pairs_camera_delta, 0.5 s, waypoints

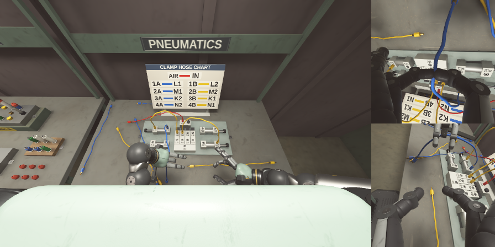R 145 223 575, -86 6 51, 3 -99 17, 30, tips 0 -24 145, 23 103 129, 0 23 147, -23 102 129. L -84 181 621, 30 34 89, -94 -7 34, 0, tips 0 10 129, 23 -77 146, 0 -5 130, -23 -78 145. Base. Head 0 57. Camera 818, 0 -54 -84

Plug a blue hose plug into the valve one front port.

R: position x=+0 y=+0 z=+0 grip=+1 thumb thumb_x=+0 thumb_y=+0 thumb_z=+0 index index_x=+0 index_y=+0 index_z=+0 middle middle_x=+0 middle_y=+0 middle_z=-1 ring ring_x=+0 ring_y=+0 ring_z=+0 | L: position x=+40 y=-8 z=+57 rotation rx=+5.8 ry=-7.9 rz=-10.6 thumb thumb_x=+0 thumb_y=-20 thumb_z=-15 index index_x=+0 index_y=+0 index_z=+0 middle middle_x=+0 middle_y=+26 middle_z=-23 ring ring_x=+0 ring_y=+0 ring_z=-1
